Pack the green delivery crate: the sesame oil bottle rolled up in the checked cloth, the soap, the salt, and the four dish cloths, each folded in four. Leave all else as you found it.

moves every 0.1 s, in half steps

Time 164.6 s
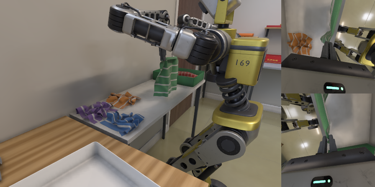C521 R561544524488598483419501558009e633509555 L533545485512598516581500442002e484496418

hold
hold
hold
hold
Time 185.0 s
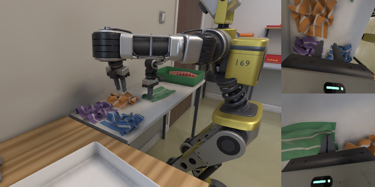C521 R517606497500600499439499421002e572531540 L478579458514597520581500442031e478516376

hold
R499498499503500500506
R497496497
R497496497500498500506
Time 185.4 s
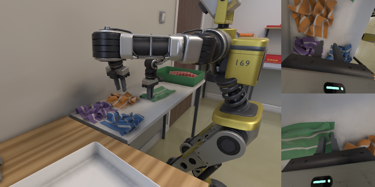C521 R517606496500600501439501421017e571531540 L478579458514597520581500442031e478516376

R497496497
R496496496500500500504
hold
R497500497
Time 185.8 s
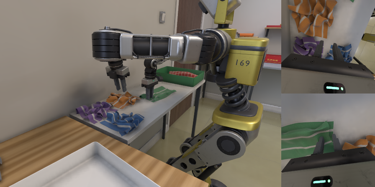C521 R516605495500600501439501421027e570531539 L478579458514597520581500442031e478516376

R499504499
R500506500
R501508501
R501506501
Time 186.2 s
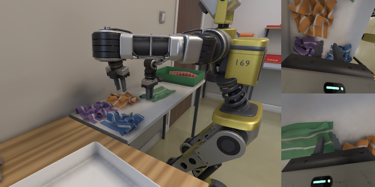C521 R516606495500600501439501421027e570531539 L478579458514597520581500442031e478516376

R500504500
hold
hold
R500504500
R500506500
hold
R500508500
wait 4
R501508501500500500493
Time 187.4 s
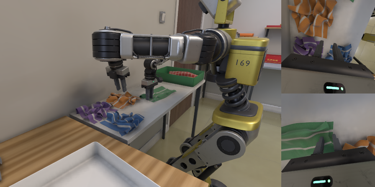C521 R516606495500600501439501421027e570532539 L478579457514597520581500442031e478516376

R503508503
R504508502499500501496
R504508504
R504508504499500499494
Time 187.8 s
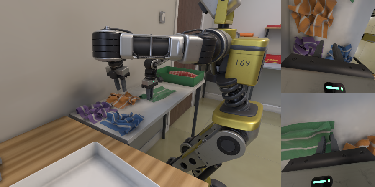C521 R517606496500600501439500421016e571531539 L478579457514597520581500442031e478516376

R504508504
R505508503500500500497
R507508505
R504508504500500500497
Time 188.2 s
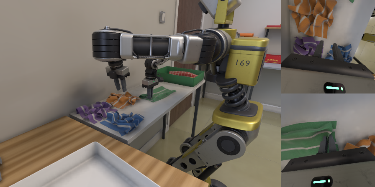C521 R517606497500600501439500421006e571531540 L478579457514597520581500442031e478516376

R505508506
R505508506
R507508507
hold
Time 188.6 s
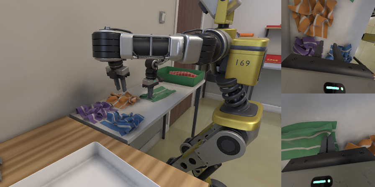C521 R518606497499600501439500421002e572531540 L478579457514597520581500442031e478516376

hold
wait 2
R503508500499500499505
R503508500499500499511
R500506497
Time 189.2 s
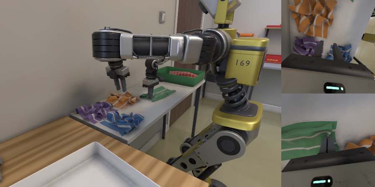C521 R518606498500600500439500421002e572531541 L478579457514597520581500442031e478516376

R499504496500502497520
R496504490
R494502487499500499525
R492502488
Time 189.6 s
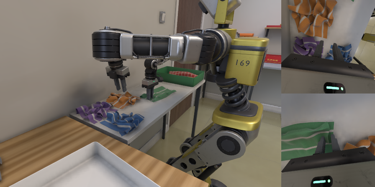C521 R517606496501600500439501421019e571531539 L478579458514597520581500442031e478516376

R491502487
R486500481
R484500479
R487500482
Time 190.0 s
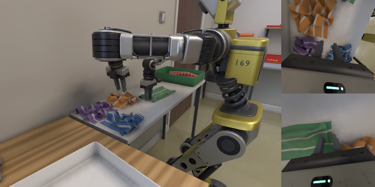C521 R514606492501600500439501421027e568532536 L478579458514597520581500442031e478516376

R491494487500500500503
R496474493
R499456499499500501505
R504458504
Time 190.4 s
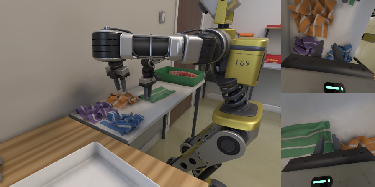C521 R513601491501600500439500421027e567530536 L478579458514597520581500442031e478516376

R511468512500500500509
R528480534
R545486556500500500503
R557492570
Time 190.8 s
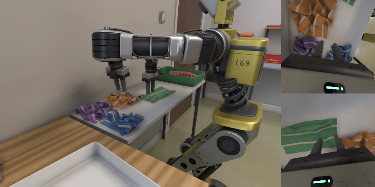C521 R519596498501600500439500421039e573526542 L478579458514597520581500442031e478516376

R560496573
R555506571
R549516561
R537528545
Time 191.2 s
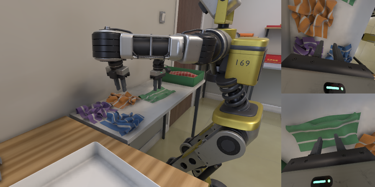C521 R531597512500600499439500421039e589525551 L478579458514597520581500442031e478516376

R524534530
R512536516
R504534504
R500528500
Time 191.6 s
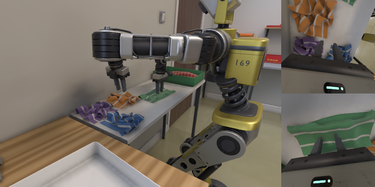C521 R534604516501600500439500421039e593529552 L478579458514597520581500442031e478516376

R499518499
R500510500
hold
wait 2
R500506500
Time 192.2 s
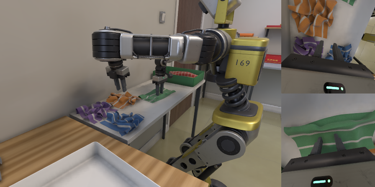C521 R534606516501600500439500421039e592530552 L478579457514597520581500442031e478516376

hold
R500508500
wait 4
R500506500500500500494
hold
R500508500
hold
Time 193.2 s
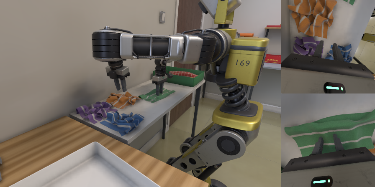C521 R534606516500600500439500421033e592530552 L478579457514597520581500442031e478516376

R500508500500500500495
hold
R503508500
hold
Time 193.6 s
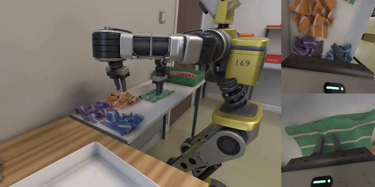C521 R534606516500600500439500421028e592530552 L478579457514597520581500442031e478516376

R503508500499500499494
hold
hold
hold
R501508499501500499495
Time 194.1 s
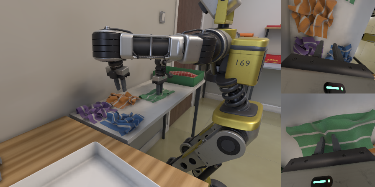C521 R534606516500600500439500421023e592530552 L478579457514597520581500442031e478516376

hold
hold
hold
R501510499499502499494
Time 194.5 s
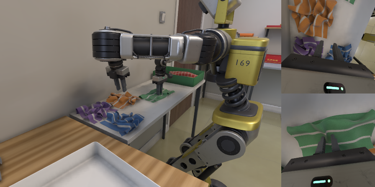C521 R534606516500600501439501421019e592530552 L478579457514597520581500442031e478516376

R501508499
R503508500500500500500
hold
R503508500499500499496
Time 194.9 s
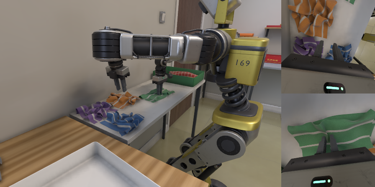C521 R534606516500600500439500421013e592530552 L478579457514597520581500442031e478516376

hold
hold
hold
R503508500500500500497
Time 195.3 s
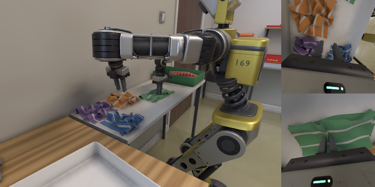C521 R534606516500600500439500421004e592530552 L478579457514597520581500442031e478516376

hold
R501508499500500500503
hold
R503508500499500499495
hold
